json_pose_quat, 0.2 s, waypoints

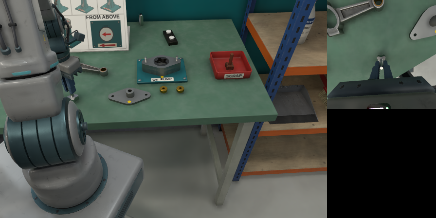R 335 216 52, 0 0 -100, -11 -99 0, 11. Base. Camera -134 -303 625, 64 26 -73, 38 -92 0
{"arm": {"position": [0.335, 0.216, 0.052], "rotation": [0.001, 0.998, -0.056, 0.001], "gripper": 0.011}, "base": [0.000, 0.000, 0.000]}

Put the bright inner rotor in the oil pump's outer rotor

{"arm": {"position": [0.336, 0.216, 0.068], "rotation": [0.000, 0.999, -0.054, 0.001], "gripper": 0.000}}
